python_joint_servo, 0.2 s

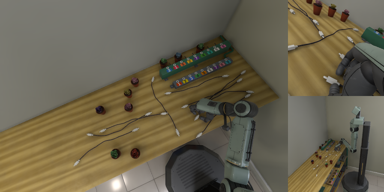R joints 40 -6 116 39 -98 -46, 419 -98 8, -9 23 -97, 94 35 0, 12, tips 22 34 128, 23 78 131, 8 52 89, -13 48 80. Torso joints 691. Base. Camera 347 191 840, 38 -8 -92, -45 -88 -11
arm.servo_j([0.701, -0.107, 2.022, 0.674, -1.716, -0.803])
arm.gripper.move(0.012)
arm.move_thumb(0.022, 0.034, 0.128)
arm.move_index(0.023, 0.078, 0.131)
arm.move_middle(0.008, 0.052, 0.089)
arm.move_ring(-0.013, 0.048, 0.080)
torso.move(0.691)
base.move(0.000, 0.000, 0.000)

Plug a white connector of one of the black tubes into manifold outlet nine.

arm.servo_j([0.697, -0.116, 2.006, 0.672, -1.692, -0.816])
arm.gripper.move(0.006)
arm.move_thumb(0.022, 0.038, 0.128)
arm.move_index(0.024, 0.073, 0.131)
arm.move_middle(0.008, 0.053, 0.090)
